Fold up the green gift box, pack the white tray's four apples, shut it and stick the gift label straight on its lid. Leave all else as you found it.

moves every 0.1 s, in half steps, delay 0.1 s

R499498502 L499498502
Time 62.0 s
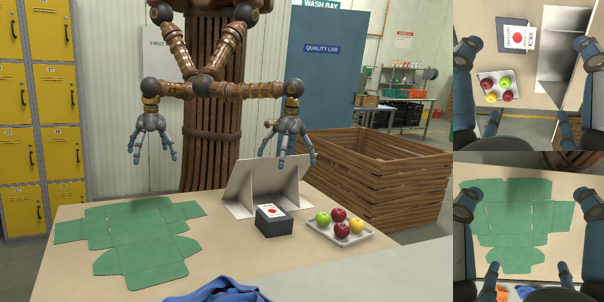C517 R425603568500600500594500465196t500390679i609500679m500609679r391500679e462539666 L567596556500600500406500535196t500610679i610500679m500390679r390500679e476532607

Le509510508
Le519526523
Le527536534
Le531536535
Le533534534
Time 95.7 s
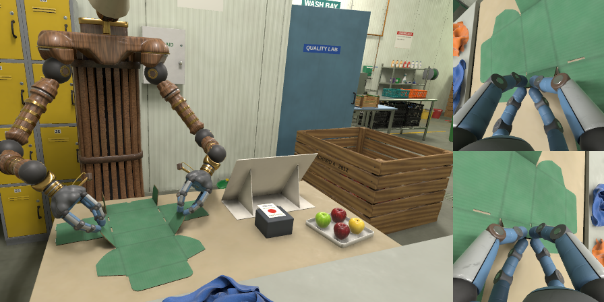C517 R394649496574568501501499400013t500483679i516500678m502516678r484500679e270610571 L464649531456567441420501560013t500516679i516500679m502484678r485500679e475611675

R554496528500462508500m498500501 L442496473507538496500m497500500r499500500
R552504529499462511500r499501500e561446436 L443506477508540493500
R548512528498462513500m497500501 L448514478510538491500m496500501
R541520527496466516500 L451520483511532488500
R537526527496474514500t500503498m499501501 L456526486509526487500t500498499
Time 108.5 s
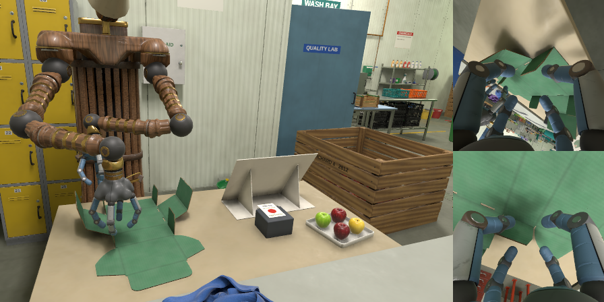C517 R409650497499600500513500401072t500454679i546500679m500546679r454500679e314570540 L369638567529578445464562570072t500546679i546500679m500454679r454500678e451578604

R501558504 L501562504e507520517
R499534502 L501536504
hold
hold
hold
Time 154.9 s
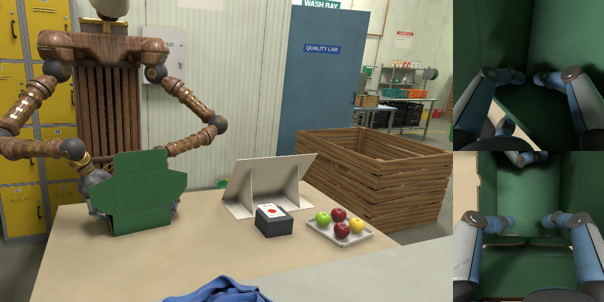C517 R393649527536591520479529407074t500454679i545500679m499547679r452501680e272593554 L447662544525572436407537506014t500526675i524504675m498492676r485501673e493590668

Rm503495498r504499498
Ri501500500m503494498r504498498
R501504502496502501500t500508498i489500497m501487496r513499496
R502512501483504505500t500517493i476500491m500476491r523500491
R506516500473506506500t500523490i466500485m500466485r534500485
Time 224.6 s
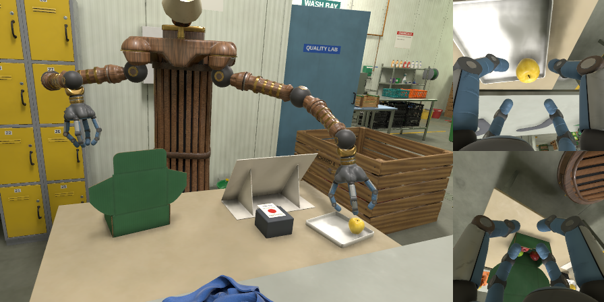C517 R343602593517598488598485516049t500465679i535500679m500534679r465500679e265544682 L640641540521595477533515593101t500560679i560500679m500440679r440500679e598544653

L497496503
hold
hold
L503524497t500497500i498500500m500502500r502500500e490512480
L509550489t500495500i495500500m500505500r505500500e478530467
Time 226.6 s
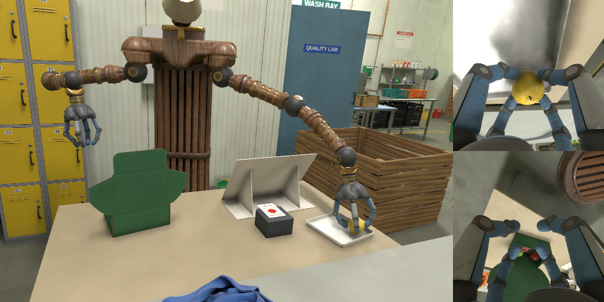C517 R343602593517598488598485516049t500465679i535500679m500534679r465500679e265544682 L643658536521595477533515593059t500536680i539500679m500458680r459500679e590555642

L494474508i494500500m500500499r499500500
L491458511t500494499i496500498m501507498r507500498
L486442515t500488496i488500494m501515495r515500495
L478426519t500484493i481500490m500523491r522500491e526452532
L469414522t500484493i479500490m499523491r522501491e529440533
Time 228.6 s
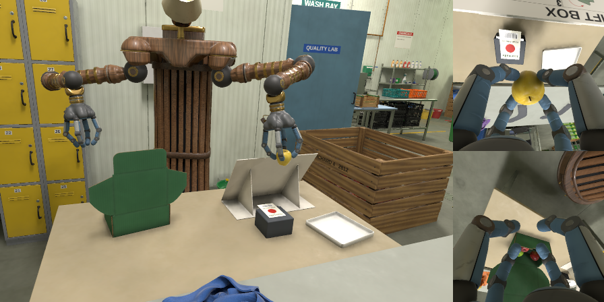C517 R343602593517598488598485516049t500465679i535500679m500534679r465500679e265544682 L560591551520597484531509595056t500534678i536500678m500459679r460499679e598505653

L370464511507500502500e458478429
L368472512e453482424
L366482512504500501500e447488420
L365490510505498503500e440496416
L367496510507498502500e433500413
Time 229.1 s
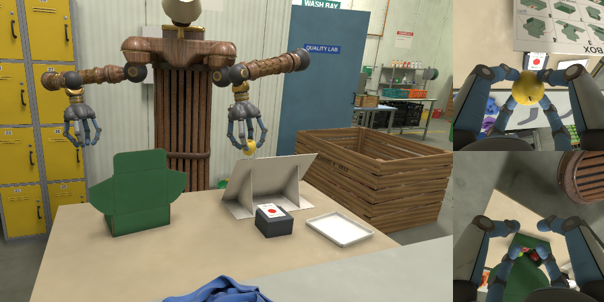C517 R343602593517598488598485516049t500465679i535500679m500534679r465500679e265544682 L523584554520597488530505595056t500534678i536500678m500459679r460499679e586499635

L369502509507500502500e427504413
L369506509505500503500e423510416
L369512509505498503500e415516416
L371516507507498502500e407518419
L371518502507498502500e402526422
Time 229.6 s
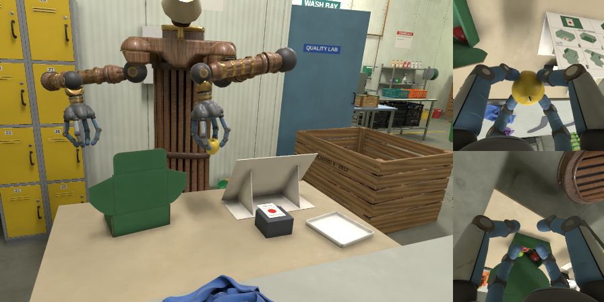C517 R343602593517598488598485516049t500465679i535500679m500534679r465500679e265544682 L486586556519598495528500596056t500534678i536500678m500459679r460499679e566499611

L373522500509498504500i482499493m500523491r522499491e398532428
L374526497509498504500e394534435
L377530492511498503500e387538441
L380538481514498504500e382550447
L384546474516496506500e383562455
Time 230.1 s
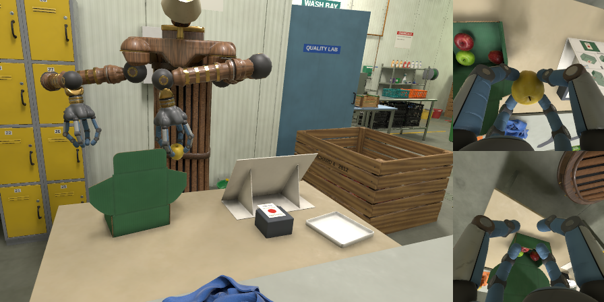C517 R343602593517598488598485516049t500465679i535500679m500534679r465500679e265544682 L450594555518598506526489596056t500534678i536500678m500459679r460499679e536507592

L394558466520494505500e382568466
L406570463520494505500e376572474
Re501504496 L424582468518496505500e390578486
L443592477514496506500e411580495
L470596490507498504500e442570502
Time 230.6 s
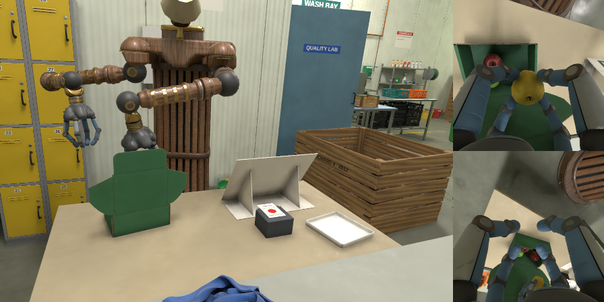C517 R342602593517598488598485516049t500465679i535500679m500534679r465500679e265544682 L422613546514595527522471593056t500534678i536500678m501459679r460499679e503526583

L492588500502500501500e466556506
L503550503499500502500
L503514503
hold
hold
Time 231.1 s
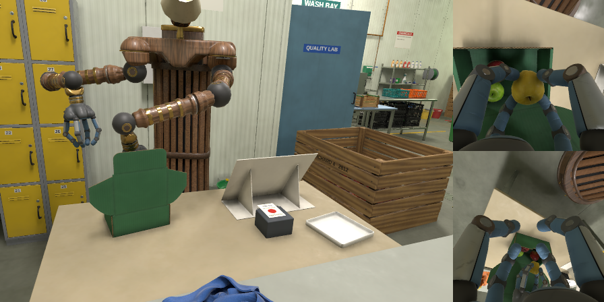C517 R343602593517598488598485516049t500465679i535500679m500534679r465500679e265544682 L419629546513595529522468592056t500534678i536500678m501459679r460499679e494538584

L502498501
hold
L505498503t501485494i482498493m498523491r521500491
L507498502
hold
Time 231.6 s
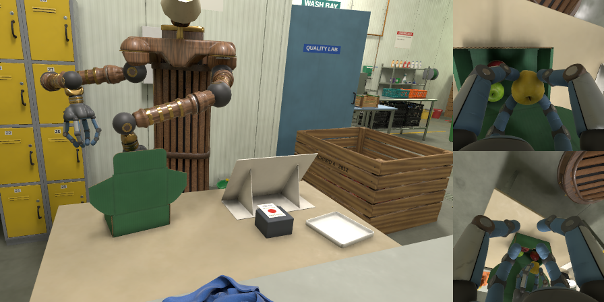C517 R343602593517598488598485516049t500465679i535500679m500534679r465500679e265544682 L420629546513595529522469593056t500534678i536500678m500459679r460499679e495538584

hold
hold
L503530510
L503564516500498500500
L505582517e485546506
L506582515e486542508
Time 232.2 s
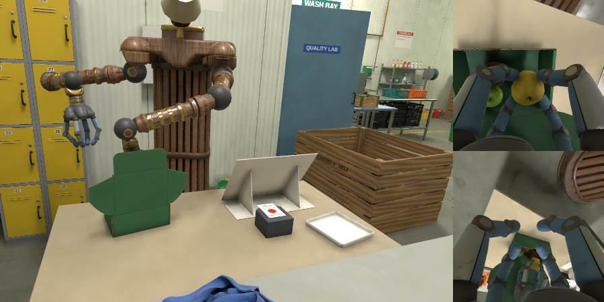C517 R343602593517598487598485516049t500465679i535500679m500534679r465500679e265544682 L420636547512595529521469593056t500534678i536499679m500459679r460499679e495543584

L506574515e486542508
L506562513e486538508
L505544509
L504528507
L504516505
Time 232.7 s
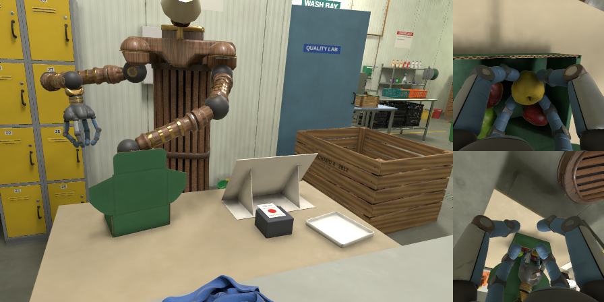C517 R343602593517598488598485516049t500465679i535500679m500534679r465500679e265544682 L421656550513595529521468593056t500534678i536499679m500459679r460499679e493552586

L503508503
L503506503
L503506503
hold
hold
R507500496500496500500 L503504503t501493497i491499497m500512496r511500496
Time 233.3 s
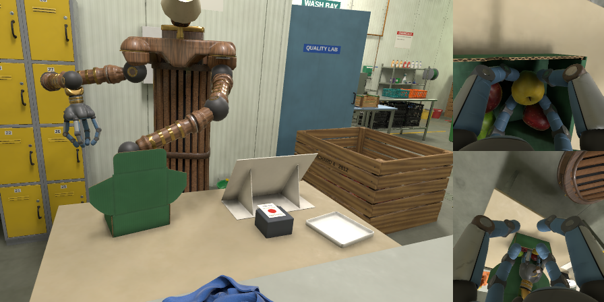C517 R343602593517598487598485516049t500465679i535500679m500534679r465500679e265544682 L421657551512595529521469593056t500534678i536499678m500459679r460499678e493554587

R510502491500490500500 L503502503t500499500i499500500m500501500r501500500
R512504490500488500500 L502492501t500501500i501500500m500499500r499500500
R512504490500490500500 L502478499t500501500i502500500m500499500r499500500
R512504490500490500500 L498450494t500502499i502500499m500499499r498500499
R512504492500488500500 L497420490t500502499i502500499m500498499r498500499e497456490
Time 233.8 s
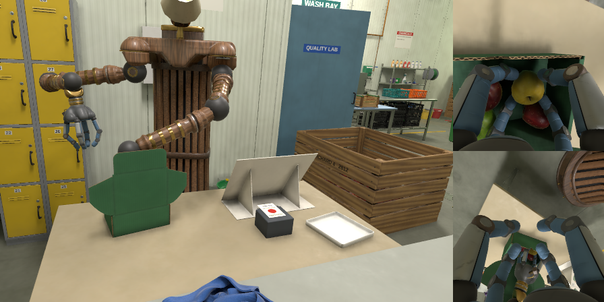C517 R345604590518598489596485525049t500465679i535500679m500534679r465500679e266545677 L421654550512595529521469593061t500536679i538500679m500456679r458499679e494551586

R510504493500490500500 L495392489t500508500i506500500m500495500r495500500e494440487
R510504491498490501500 L499382490500504500500m500496500r496501500e501438489
R512504490498488501500 L529416512499522504500m500499500r499501500e544454495
R512504490501490502500 L561458538496540509500m500503500r501501500e584472501
R514502490501490502500 L578478552495548512500e602478508
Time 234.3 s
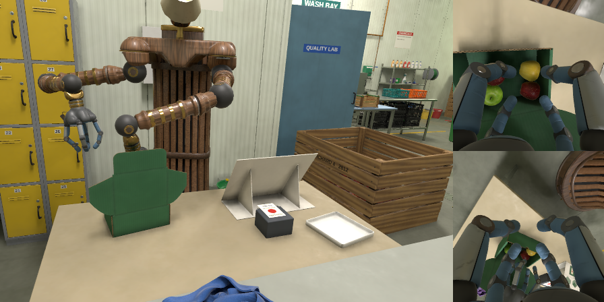C517 R347606587519598491593485534049t500465679i535500679m500534679r465500679e267545673 L422631549513595527528471591073t500544679i543500679m500452679r454500678e500538584

R514502490500490500500 L580478554496548514500e600478513
R512504490500490500500 L576478553498548513500
R510504491500488500500 L573478551495550512500
R510506491500488500500 L576480553495550512500e596482530
R510504491500490500500 L576480553497548511500e594482535
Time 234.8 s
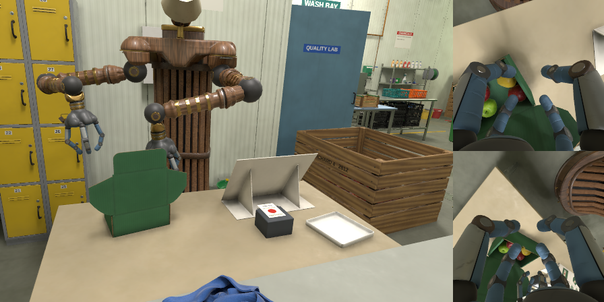C517 R350607584520598494589485544049t500465679i535500679m500534679r465500679e269545667 L443625562511598515570482569070t500545679i544500679m500455679r455500678e530531589

R512504490500490500500 L575478549497548511500e591484540
R512504490500490500500 L576476545495548512500e591484546
R512504490500490500500 L573474537495548512500e590484551
R511504488498490501500 L573470529497548511500e583484555
R509504489498488501500 L570464513495548510500e580478558
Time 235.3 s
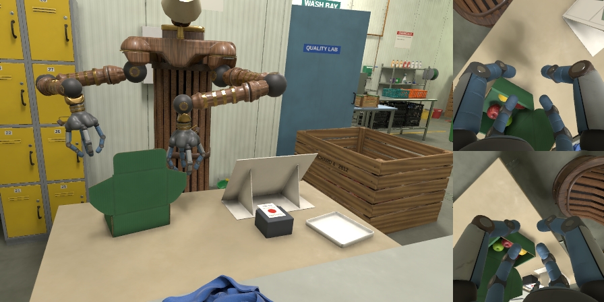C517 R353609580521598496584484553049t500465679i535500679m500534679r465500679e270546662 L463618574504600505595495530070t500545679i544500679m500456679r455500678e558525602

R510504491500488500500 L568458499495548510500e571478558
R512504490500490500500 L563452481495548512500e560482555
R512504490500490500500 L563448465495548512500e553486553
R512504490501490502500 L560440449495548512500e537488541
R510504491501490502500 L557434438495548512500e525490530
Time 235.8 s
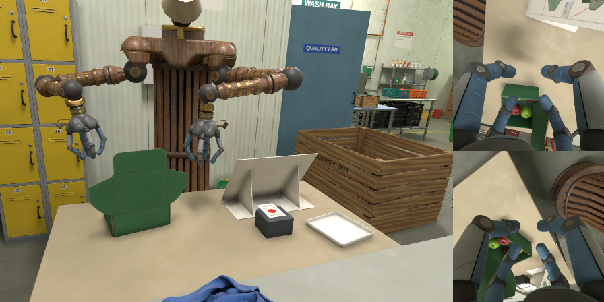C517 R356611577521598499577484562049t500465679i535500679m500534679r465500679e272547655 L483604570493600500597507478070t500545679i544500679m500456679r455500678e580519621

R509504489500490500500 L554432430495548512500e519496522
R509506489499488498500 L554434430493548512500e513502515
R510506491500488500500 L554432428493548512500e507498508
R510504493500490500500 L551436433493546510500
R507500496 L531462462495528506500
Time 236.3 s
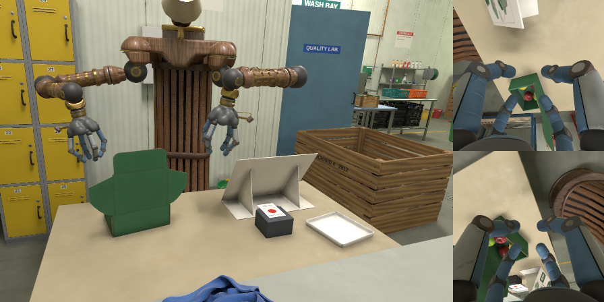C517 R358612574521598501570484569049t500465679i535500679m500534679r465500679e274547651 L496587552482598501578515440070t500545679i544500679m500456679r455500678e583517625

L510488491
hold
hold
L499500502
hold
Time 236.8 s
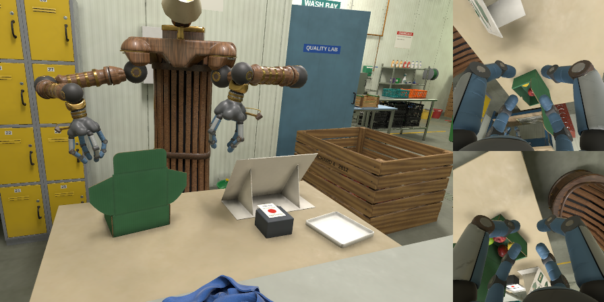C517 R359612573521598502569484571049t500465679i535500679m500534679r465500679e275547650 L500582546479598501570516430070t500545679i544500679m500456679r455500678e583518625

L496500501
L497500503
hold
hold
hold
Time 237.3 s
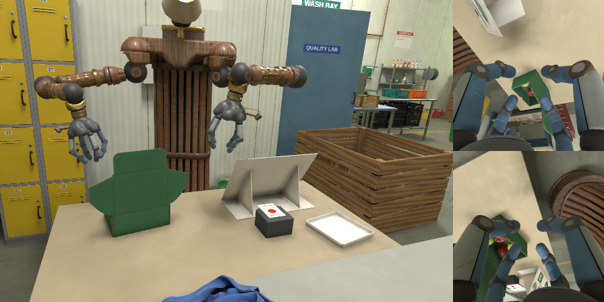C517 R359613573521598502569484571049t500465679i535500679m500534679r465500679e275547650 L500583546479598501570516430070t500545679i544500679m500456679r455500678e583518625

B501496503
B503488508
B505479515
B506470520
B508463525
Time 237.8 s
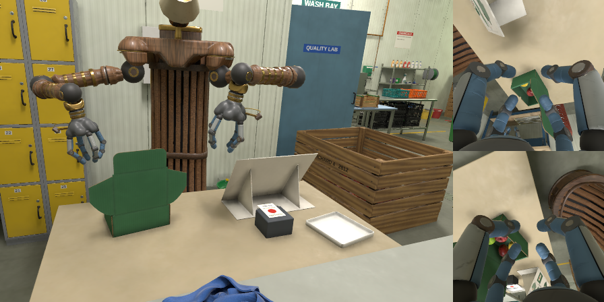C517 R358612569521598502566484573049t500465679i535500679m500534679r465500679e272547645 L500583547479598500572516433070t500545679i544500679m500456679r455500678e580518627

B510456530
B512451534
B513446537
B514442540
B515439543
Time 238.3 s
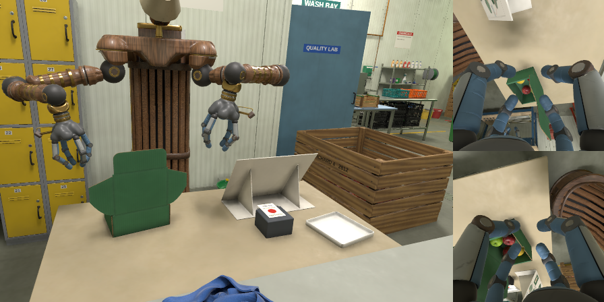C517 R350612553520598505557484581049t500465679i535500679m500534679r465500679e256547619 L493583549479598498580516443070t500545679i544500679m500456679r455500678e565518638

B516437544
B516437544
B516437544
B515439543
B514442541
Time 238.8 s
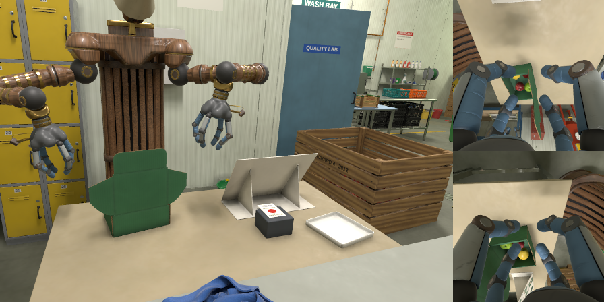C517 R344613530519598509542484589049t500465679i535500679m500534679r465500679e241547579 L486583551480598494589516457070t500545679i544500679m500456679r455500678e541518651

B513446538
B512450534
B510456530
B509463526
B507470521
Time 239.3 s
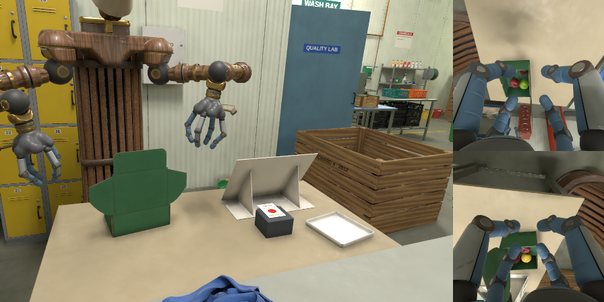C517 R342613511518598511529484594049t500465679i535500679m500534679r465500679e233547545 L480583551481598492594515470070t500545679i544500679m500456679r455500678e520518659

B505478515
B503487510
B501495504
hold
hold
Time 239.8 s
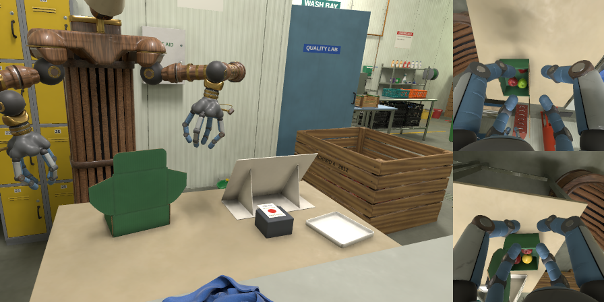C517 R342613506517598512525484595049t500465679i535500679m500534679r465500679e231547532 L478583551482598491595516473070t500545679i544500679m500456679r455500678e512518661

hold
hold
hold
R531504478 L495530497t500495500i495500500m500505500r505500500
R566508456501500502500 L493564496r510500500
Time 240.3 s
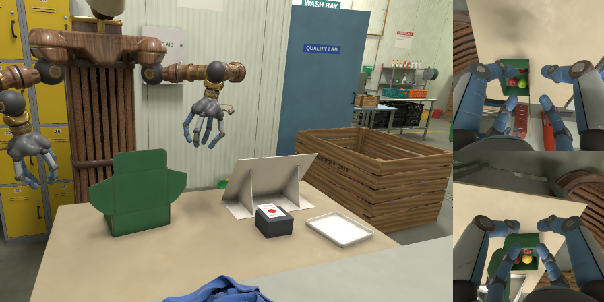C517 R343613505518598512526484595049t500465679i535500679m500534679r465500679e231547532 L478583551482598491595515473070t500545679i544500679m500456679r455500678e512518661

R580510445502500501500e590500444 L496578493502500501500t500495500m500505500e499540482
R580510445e588496451 L496576495t500495500i495500500m500505500r504500500e497536482
R577508450500500500500e547498474 L493570496t500495500i495500500m500505500r503500500e497540484
R576506459e589500461 L489570497500500500500t500497499i495500499m500505499r504500499e493542483
R573502487499498502500 L489570497t500492496i488500495m500512495r513500495e494540479
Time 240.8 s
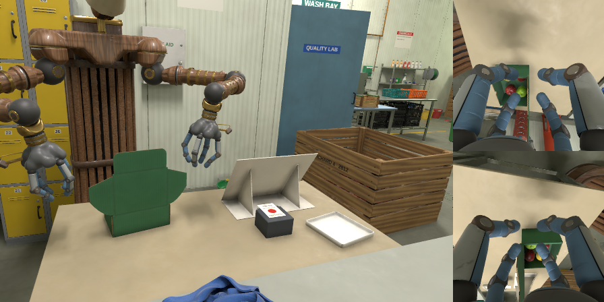C517 R364616491517597514525482595049t500465679i535500679m500534679r465500679e252547520 L476605549481598493595517474053t500536679i536500679m500463679r464500679e512528657

R569500515 L492566494501500502500t500498499i498500499m500502499r501500499e493542483
R540498517 L495540497t500496499i494500498m500506498r504500498e495530489
R513498509 Lt500495498i492500497m500508497r506500497e498506492
Lt500494498r508500497
Lt500505502i507500503m500493503r493500503
